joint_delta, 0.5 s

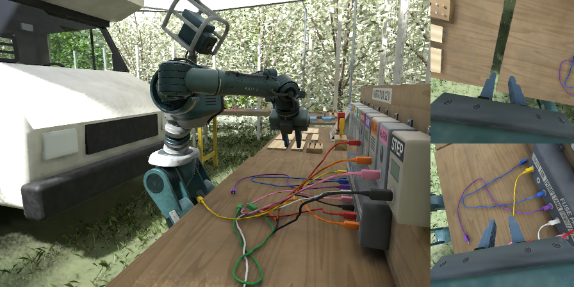R joints 101 64 -104 102 119 -62 -52, 470 -223 193, 8 54 -84, 99 -15 0, 28. L joints 60 94 -46 130 94 -89 36, 338 373 231, 20 -1 -98, -1 -100 0, 28. Torso joints 394. Base. Camera 550 -1180 368, -33 93 -18, 94 34 -2

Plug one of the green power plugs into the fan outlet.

R502544525389585241112500 L499501499501499502500500 T501 B500500500
